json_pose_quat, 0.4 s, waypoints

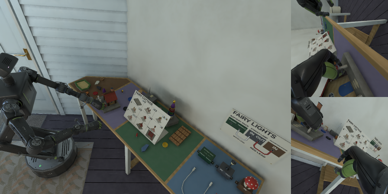R 604 -243 840, 44 19 -88, 84 25 48, 10, tips 15 29 125, 16 64 125, 6 43 74, -10 40 66, -21 40 59. L 667 -19 850, 69 39 -61, -44 89 8, 1, tips 16 -35 124, 16 -58 125, 7 -45 65, -10 -42 58, -22 -41 53. Base. Camera 684 -1172 2102, 24 67 -70, 96 -26 7
{"right": {"position": [0.604, -0.243, 0.840], "rotation": [0.124, 0.575, 0.780, 0.215], "gripper": 0.010, "thumb": [0.015, 0.029, 0.125], "index": [0.016, 0.064, 0.125], "middle": [0.006, 0.043, 0.074], "ring": [-0.010, 0.040, 0.066], "little": [-0.021, 0.040, 0.059]}, "left": {"position": [0.667, -0.019, 0.850], "rotation": [0.419, -0.189, 0.878, 0.134], "gripper": 0.001, "thumb": [0.016, -0.035, 0.124], "index": [0.016, -0.058, 0.125], "middle": [0.007, -0.045, 0.065], "ring": [-0.010, -0.042, 0.058], "little": [-0.022, -0.041, 0.053]}, "base": [0.000, 0.000, 0.000]}

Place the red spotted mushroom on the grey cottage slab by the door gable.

{"right": {"position": [0.604, -0.243, 0.839], "gripper": 0.009, "index": [0.015, 0.065, 0.125], "middle": [0.006, 0.044, 0.074]}, "left": {"position": [0.667, -0.019, 0.848], "rotation": [0.425, -0.190, 0.875, 0.133], "gripper": 0.000, "thumb": [0.017, -0.041, 0.122], "index": [0.017, -0.052, 0.123], "ring": [-0.011, -0.042, 0.058], "little": [-0.021, -0.041, 0.053]}}
